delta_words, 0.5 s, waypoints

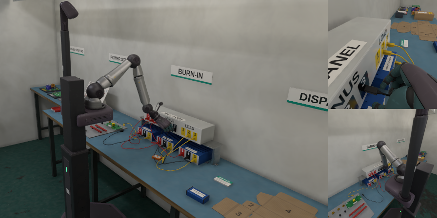R 85 715 1800, 42 81 40, 68 0 -73, 17, tips 16 25 124, 15 69 124, 7 43 74, -10 40 66, -22 39 57. Base. Camera 887, 2 29 96, 100 -5 0

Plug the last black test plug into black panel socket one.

R left 79 up 24 near 2 tipaway 0 close 1t500500500i500499501m500500500r500500500l500500502 B499500499
